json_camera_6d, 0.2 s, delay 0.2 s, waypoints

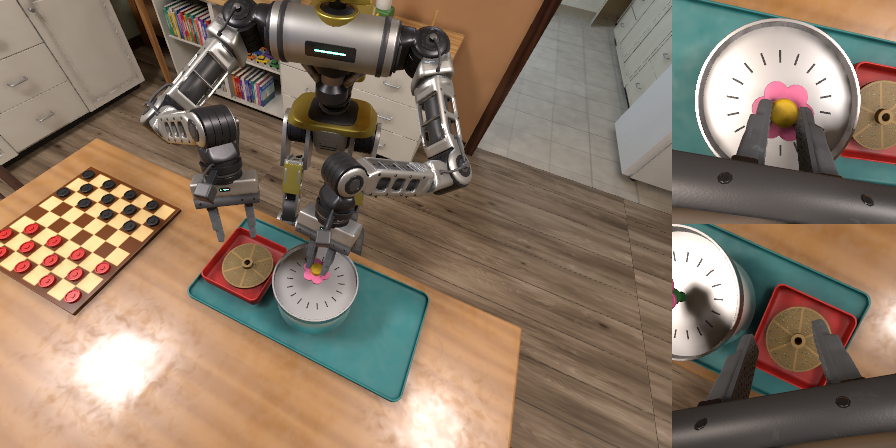R -197 17 607, 1 84 55, -98 12 -18, 50. L -37 84 623, -24 79 56, -89 -41 20, 23. Base. Camera 724, 8 -58 -81
{"right": {"position": [-0.197, 0.017, 0.607], "rotation": [0.218, 0.534, -0.817, -0.976, 0.124, -0.179], "gripper": 0.050}, "left": {"position": [-0.037, 0.084, 0.623], "rotation": [-0.393, 0.448, -0.803, -0.887, -0.414, 0.203], "gripper": 0.023}, "base": [0.000, 0.000, 0.000]}

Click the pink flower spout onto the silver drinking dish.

{"right": {"position": [-0.197, 0.016, 0.608], "rotation": [0.218, 0.534, -0.817, -0.976, 0.124, -0.179], "gripper": 0.050}, "left": {"position": [-0.037, 0.088, 0.629], "rotation": [-0.393, 0.448, -0.803, -0.888, -0.413, 0.203], "gripper": 0.000}, "base": [0.000, 0.000, 0.000]}
